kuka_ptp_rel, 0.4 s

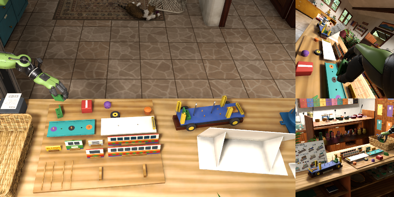R joints -26 68 104 -40 82, 453 -519 200, 30 -18 -94, 82 -45 35, 53, tips 16 11 124, 24 79 125, 7 79 125, -10 43 56. Torso joints 890. Base. Camera 782 -1484 1172, 7 70 -72, 100 -5 4

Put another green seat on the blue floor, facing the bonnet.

PTP_REL {A1 18.36, A2 -15.97, A3 -1.53, A4 -28.07, A5 -7.42}
GRIP(38.2)
